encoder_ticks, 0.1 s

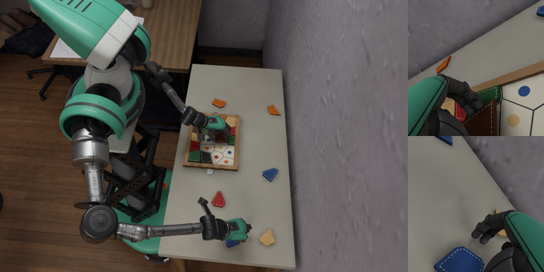R joints 45 73 -65 92 86 -33 -15, 488 -365 33, 0 0 -100, 89 45 0, 68, tips 15 5 124, 24 88 125, 6 88 125, -10 41 66, -22 39 60. L joints 16 22 -53 116 -21 -95 72, 411 75 38, 15 8 -99, -92 -36 -16, 42, tips 15 -17 125, 23 -74 125, 6 -73 125, -10 -42 57, -22 -42 52. Torso joints 349. Base. Camera 422 -808 1196, -6 60 -79, 100 9 0
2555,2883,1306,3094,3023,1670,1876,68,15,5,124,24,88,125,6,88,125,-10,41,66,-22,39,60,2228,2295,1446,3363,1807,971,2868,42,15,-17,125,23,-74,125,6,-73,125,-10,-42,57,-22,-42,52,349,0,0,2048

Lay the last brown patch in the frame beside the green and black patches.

2555,2883,1306,3094,3023,1670,1876,68,15,5,124,23,89,125,6,88,125,-10,41,66,-21,39,59,2224,2294,1444,3355,1804,980,2874,27,15,-25,124,23,-71,125,6,-69,125,-11,-42,57,-21,-41,53,349,0,0,2048
